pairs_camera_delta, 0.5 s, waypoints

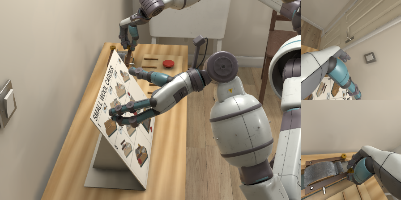R -92 -244 1843, -2 84 54, -66 -42 62, 15, tips 20 40 153, 34 74 155, 9 76 154. L -64 -20 1065, -92 -7 39, 30 -79 54, 119, tips 21 13 152, 30 -130 154, 6 -130 154. Base. Camera 923, 0 -83 -55

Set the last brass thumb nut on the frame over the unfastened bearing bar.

R: position x=-4 y=+3 z=-1 rotation rx=+0.4 ry=+29.5 rz=+18.6 grip=-14 thumb thumb_x=+3 thumb_y=+11 thumb_z=-3 index index_x=-1 index_y=-7 index_z=-2 middle middle_x=+0 middle_y=-6 middle_z=-2 | L: position x=+0 y=+0 z=+0 rotation rx=+0.0 ry=+0.1 rz=+0.1 | base forward=+0 left=+0 turn_left=+0.0
